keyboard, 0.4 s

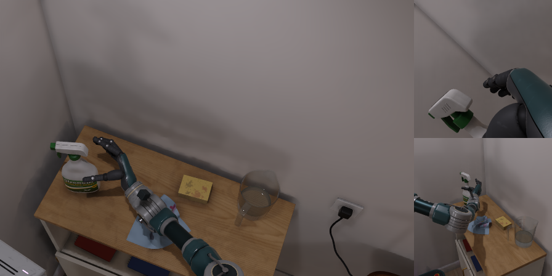R -210 1390 670, -99 -4 16, 17 -18 97, 96, tips 15 -12 123, 21 106 124, 4 106 125, -13 107 122, -28 104 102. Camera 1598, 7 88 48, 100 -8 0

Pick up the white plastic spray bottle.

> a51 f6 w10 q12
